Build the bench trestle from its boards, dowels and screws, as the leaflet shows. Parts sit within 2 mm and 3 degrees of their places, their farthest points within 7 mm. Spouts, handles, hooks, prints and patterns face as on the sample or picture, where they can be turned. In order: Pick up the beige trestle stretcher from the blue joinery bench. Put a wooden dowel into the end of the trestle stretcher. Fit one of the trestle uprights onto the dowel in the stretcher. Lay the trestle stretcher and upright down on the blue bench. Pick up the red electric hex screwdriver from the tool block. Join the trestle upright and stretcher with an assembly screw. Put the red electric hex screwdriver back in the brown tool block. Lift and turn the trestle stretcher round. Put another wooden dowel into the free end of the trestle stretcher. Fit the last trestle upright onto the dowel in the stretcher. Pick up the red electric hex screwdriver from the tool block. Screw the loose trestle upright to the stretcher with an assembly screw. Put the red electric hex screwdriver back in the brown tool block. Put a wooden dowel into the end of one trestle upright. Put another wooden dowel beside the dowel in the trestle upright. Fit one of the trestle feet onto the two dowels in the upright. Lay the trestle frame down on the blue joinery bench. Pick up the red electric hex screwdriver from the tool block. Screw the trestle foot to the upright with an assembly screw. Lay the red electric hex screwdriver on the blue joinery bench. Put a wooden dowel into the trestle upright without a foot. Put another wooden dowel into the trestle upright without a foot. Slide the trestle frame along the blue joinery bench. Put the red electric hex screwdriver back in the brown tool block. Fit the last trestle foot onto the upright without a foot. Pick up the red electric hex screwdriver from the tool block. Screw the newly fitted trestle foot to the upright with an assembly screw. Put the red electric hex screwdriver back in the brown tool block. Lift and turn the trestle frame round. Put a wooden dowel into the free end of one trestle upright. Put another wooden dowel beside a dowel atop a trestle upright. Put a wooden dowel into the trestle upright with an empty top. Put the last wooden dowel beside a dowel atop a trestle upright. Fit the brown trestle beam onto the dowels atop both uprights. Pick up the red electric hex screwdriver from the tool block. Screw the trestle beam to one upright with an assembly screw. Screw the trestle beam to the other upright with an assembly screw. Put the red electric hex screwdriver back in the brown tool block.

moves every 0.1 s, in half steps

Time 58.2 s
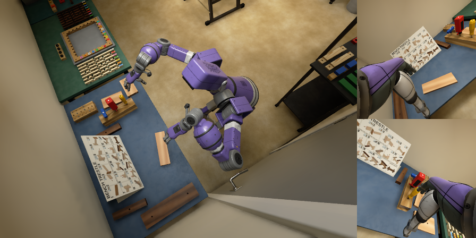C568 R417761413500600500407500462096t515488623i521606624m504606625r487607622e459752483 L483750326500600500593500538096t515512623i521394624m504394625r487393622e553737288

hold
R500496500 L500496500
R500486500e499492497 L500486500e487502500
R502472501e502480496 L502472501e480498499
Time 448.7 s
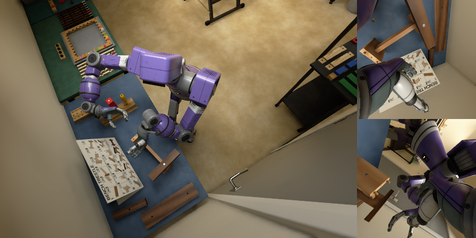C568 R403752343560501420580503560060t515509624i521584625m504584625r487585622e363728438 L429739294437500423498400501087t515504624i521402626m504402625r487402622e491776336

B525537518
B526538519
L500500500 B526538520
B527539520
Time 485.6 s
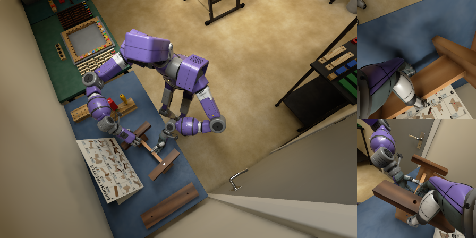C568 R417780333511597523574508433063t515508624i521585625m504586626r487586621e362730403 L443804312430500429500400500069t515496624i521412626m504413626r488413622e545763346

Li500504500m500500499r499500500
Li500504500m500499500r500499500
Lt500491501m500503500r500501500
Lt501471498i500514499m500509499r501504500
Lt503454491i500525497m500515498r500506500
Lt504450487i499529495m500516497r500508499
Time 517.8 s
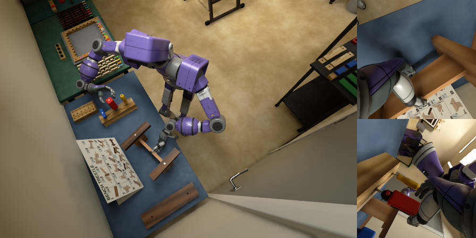C568 R364777400553503415585496553060t515509624i521584625m504584625r487585621e356742478 L443805312430500429500400500063t515494624i521416626m504415625r488415622e545764347

R497450505
R500460500
R500480500
hold
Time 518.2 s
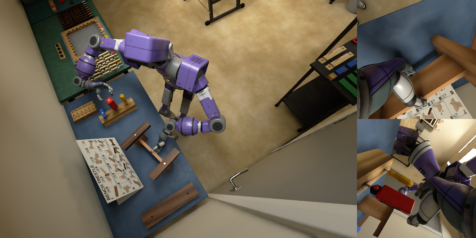C568 R364770400553503415585496553060t515509624i521584625m504584625r487585621e355735480 L443805312430500429500400500063t515494624i521416626m504415625r488415622e545764347

hold
L500482500
L500462500501500503500
L499438502505498507500i499533493m500519496r500509499
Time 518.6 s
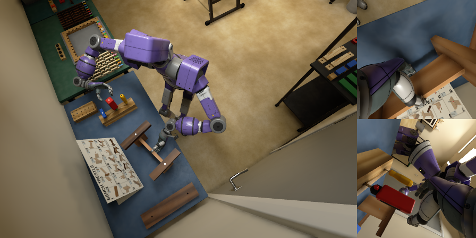C568 R364771400553503415585496553060t515509624i521584625m504584625r487585621e355735480 L443800312430501428500400499063t516491624i520413626m504413626r487414622e545762346

L500430504512496511500
L496428512520496517500
L492436514525494522500
R502500501 L489450517527494526500t501448484
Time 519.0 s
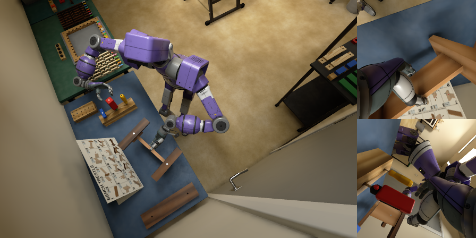C568 R364770400553503415585496553060t515509624i521584625m504584625r487585621e355735480 L442787315433503426513402483063t519491624i519413626m503413626r487414621e548757344

L489462517527494526500
L491466518527494526500i501536493
L491472518526496527500
L492476516524496527500t496449483
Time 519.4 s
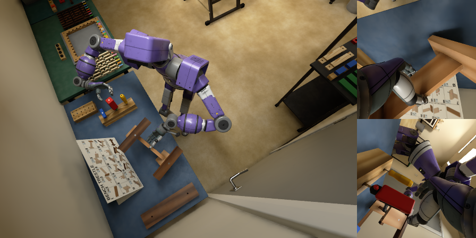C568 R364770400553503415585496553060t515509624i521584625m504584625r487585621e355734480 L440782318435506424533413465063t520491625i520412626m504413626r487415621e550755344

L493478517524496527500
L495480518524498527500
L498480517524498527500t494449483r501509500
L500482516524498527500
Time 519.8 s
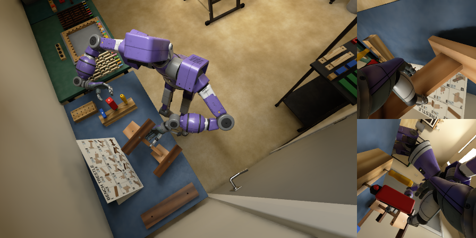C568 R364770400553503415585496553060t515509624i521584625m504584625r487585621e355734480 L439778322435508424550430450063t520491624i520412626m504414626r487415622e553754346

L501484514523500528500
L504484514522500527500
L504484514523500526500t492449483r501508499
L504484514523500526500
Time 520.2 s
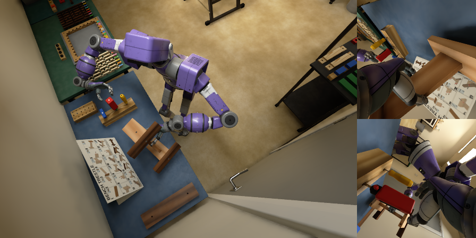C568 R364770400553503415585496553060t515509624i521584625m504584625r487585621e355734480 L440775324434508425563452439063t520491624i520413626m504414626r487416622e559753350

L504486514522500527500
L504488514523500528500t491448483m501520496r501508499
L505488512524502527500
L505486512524502527500
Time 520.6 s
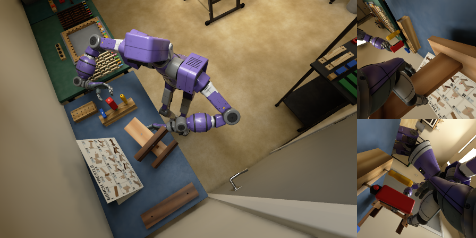C568 R364770400553503415585496553060t515509624i521584625m504584625r487585621e355734480 L441773327432508427570479432063t519491625i521413626m504414626r488416622e562754355

L507486513523502526500t490448483
L507488513523502526500
L505488512523502526500
L503490511523502526500
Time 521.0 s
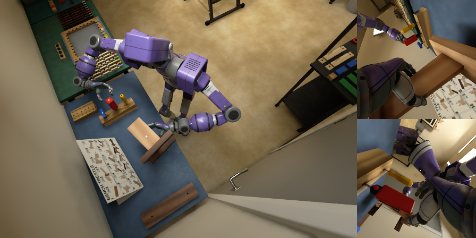C568 R364770400553503415585496553060t515509624i521584625m504584625r487585621e355734480 L442772329429508430571506430063t516492625i521414626m505415626r488416621e565757360

L504490509524502527500
L504492509524502527500
L503492511524502527500
L504494509524502527500
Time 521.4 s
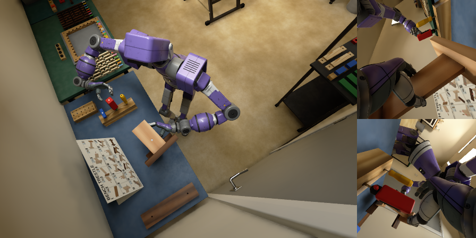C568 R364770400553503415585496553060t515509624i521584625m504584625r487585621e355734480 L443771331427507432566534433063t515493624i521415626m505415625r488416621e565762365

L504494509523504526500t494446482i500533493m501517496
L502496508524504527500
L502496510525504525500
L500498509525504525500t498444483i498530494
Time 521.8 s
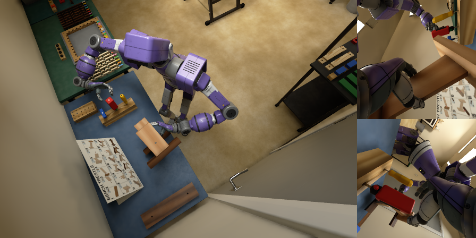C568 R364770400553503415585496553060t515509624i521584625m504584625r487585621e355734480 L443771333424505436555558440063t509495624i523417625m506416625r489415621e564766369

L501500507525504525500
L501502507525504525500t503444483i498528494r500508500
L501504507526504523500
L499504506526504523500t504444483e486520506
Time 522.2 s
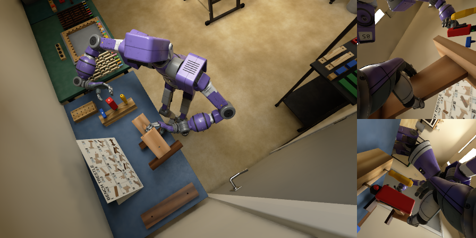C568 R364770400553503415585496553060t515509624i521584625m504584625r487585621e355734480 L443772334421504439540579453063t509495624i522417625m506416625r489416622e561771372

L499506506526504523500
L499508506526504523500t505444483m499516497
L499510506526504523500
L499514506526506523500
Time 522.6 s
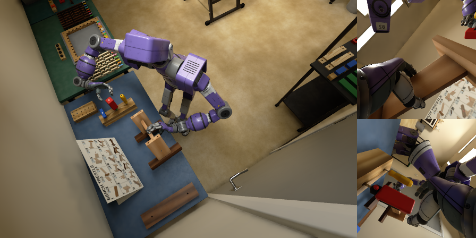C568 R364770400553503415585496553060t515509624i521584625m504584625r487585621e355734480 L443775335418502442523593470063t511495624i522417625m505417625r489416622e557776374

L500516504526506523500t505443483m499515497r499507499
L501518503527504521500
L502520505528504519500
L502528505526504519500t506443483
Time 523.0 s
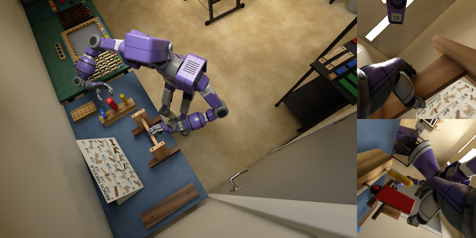C568 R364770400553503415585496553060t515509624i521584625m504584625r487585621e355734480 L443780336416500446507599490063t512495624i522417625m505417625r488417621e553781378

L501534503523504517500
L501522503513502509500
L500504500
L500496500500500500500t506443483i499528494
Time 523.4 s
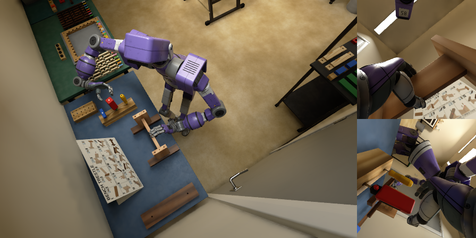C568 R364770400553503415585496553060t515509624i521584625m504584625r487585621e355734480 L443785336415500447501600499063t513495624i522417625m504417625r488417621e550783380

L500496500
hold
L501496503500500500500
hold
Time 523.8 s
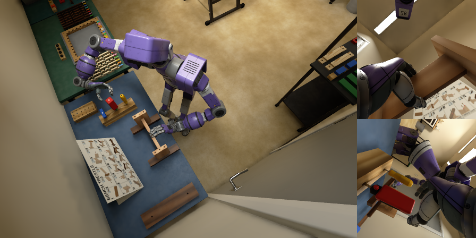C568 R364771400553503415585496553060t515509624i521584625m504584625r487585621e355734480 L443785337415500447501600499063t514496624i521417625m504417625r488417621e550783380

hold
L500514500
L500530500
L500524500t506443483r500506500
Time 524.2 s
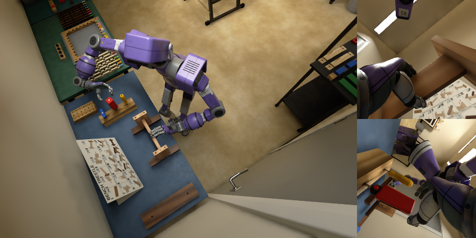C568 R364771400553503415585496553060t515509624i521584625m504584625r487585621e355734480 L443789337415500447501600499063t514496624i521417625m504417625r488418621e549784380

hold
L500496500
hold
hold
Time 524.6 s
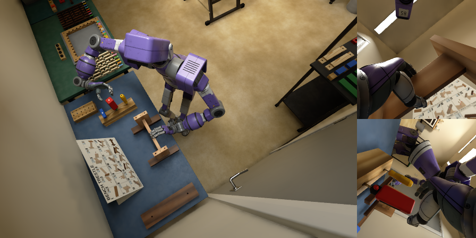C568 R364770400553503415585496553060t515509624i521584625m504584625r487585621e355734480 L443789336415500447501600499063t515496624i521417625m504418625r487418622e548785380

hold
hold
L500494500
hold
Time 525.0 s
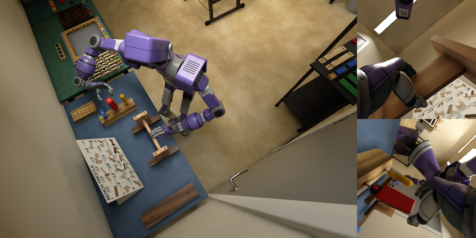C568 R364770400553503415585496553060t515509624i521584625m504584625r487585621e355734480 L443789336415500447501600499063t515496624i521417625m504418625r487418622e548785380

hold
hold
L502514501498500499500
L502532501496502498500
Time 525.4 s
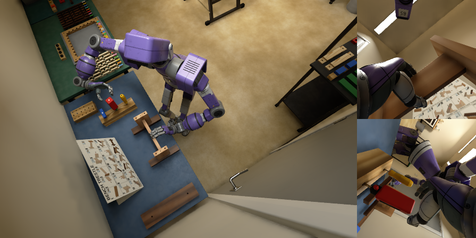C568 R364770400553503415585496553060t515509624i521584625m504584625r487585621e355734480 L443792336415500447501600498063t515496624i521417625m504418625r487418622e548785380

L500538500495502497500
L498530499
L500522500498500499500
L500514500e492502494
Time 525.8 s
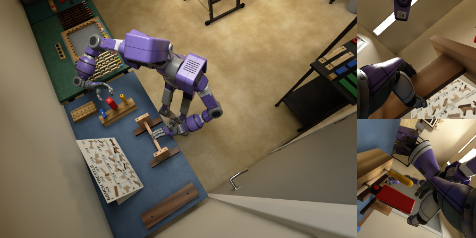C568 R364770400553503415585496553060t515509624i521584625m504584625r487585621e355734480 L443798336415499447502600495063t515496624i521417625m504418625r487418622e545786379

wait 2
L502502501
Lt505442482i499529494r500507499
hold
R500500500t500498500i499503501m500495498r500499500
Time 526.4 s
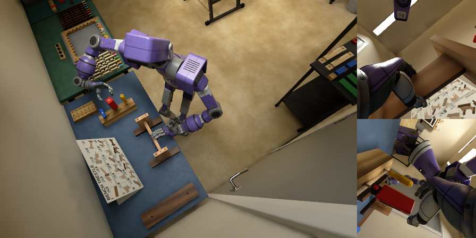C568 R364771400553503415585496553060t515509624i521584625m504584625r487585621e355734480 L443798336415499447502600495063t515495624i521417625m504417625r487418622e545786379

Rt500491501i497510501m500481489r500485496
Rt500484500i495517500m501463469r502462478
Rt500482499i495517498m502467460r502460459
Rt501487498m502481463r501473456
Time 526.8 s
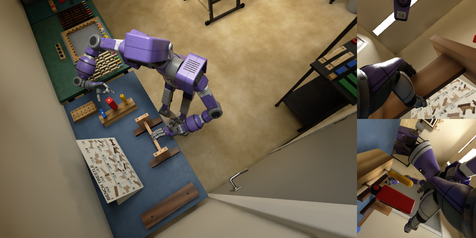C568 R364771400553503415585496553068t515492624i516603625m505546589r489544590e355735480 L443798336415499447502600495063t515495624i521416625m504417625r487417622e545786379

Rm501495479r500491471
Rr501498488
Rt500499500m500500497r501499493
Rr501500495
